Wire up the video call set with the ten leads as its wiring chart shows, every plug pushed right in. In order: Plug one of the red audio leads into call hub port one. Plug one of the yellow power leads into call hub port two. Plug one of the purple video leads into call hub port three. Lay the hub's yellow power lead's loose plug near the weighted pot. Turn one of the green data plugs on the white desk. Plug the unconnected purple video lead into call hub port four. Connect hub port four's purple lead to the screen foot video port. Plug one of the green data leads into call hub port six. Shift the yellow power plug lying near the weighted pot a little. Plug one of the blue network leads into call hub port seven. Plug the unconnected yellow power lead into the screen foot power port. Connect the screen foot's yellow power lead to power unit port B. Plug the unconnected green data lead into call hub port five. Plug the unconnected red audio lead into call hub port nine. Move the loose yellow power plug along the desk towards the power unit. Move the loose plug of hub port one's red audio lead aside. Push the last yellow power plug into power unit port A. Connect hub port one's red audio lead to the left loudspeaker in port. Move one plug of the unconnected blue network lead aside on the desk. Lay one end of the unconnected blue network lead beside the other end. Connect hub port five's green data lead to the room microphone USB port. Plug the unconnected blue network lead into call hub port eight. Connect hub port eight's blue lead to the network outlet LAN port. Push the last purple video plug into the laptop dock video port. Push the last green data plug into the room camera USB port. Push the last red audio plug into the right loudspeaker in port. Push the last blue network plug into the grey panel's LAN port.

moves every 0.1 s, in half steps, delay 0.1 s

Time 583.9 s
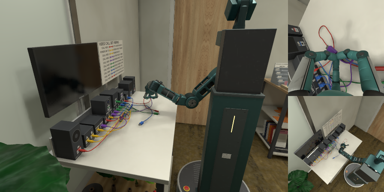C521 R511616549492581558510558419000t500495635i509505638m491505638e578605502

R494500472 B515500500
R492498471 B516500500
R493498470 B516500500
R494500468 B516500500
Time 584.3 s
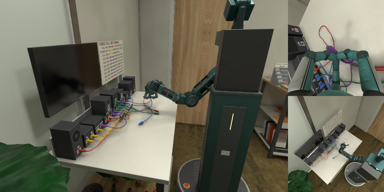C521 R511616549492581558510558419000t500495635i509505638m491505638e578604505

R494500468 B516500500
R492500467 B517500500
R491500469 B517500500
R493500470 B516500500
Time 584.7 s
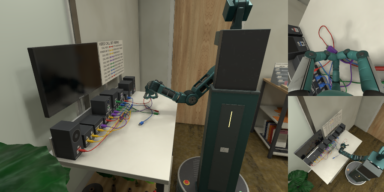C521 R511616549492581558510558419000t500495635i509505638m491505638e579602509

R495500470 B516500500
R494500468 B516500500
R493500470 B515500500
R494500472 B514500500
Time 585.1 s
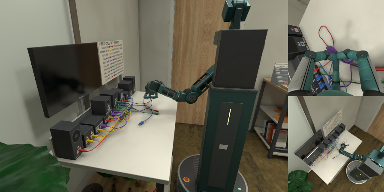C521 R511616549492581558510558419000t500495635i509505638m491505638e579601512

R493500474 B514500500
R493500474 B513500500
R496500478 B512500500
R495498479 B511500500
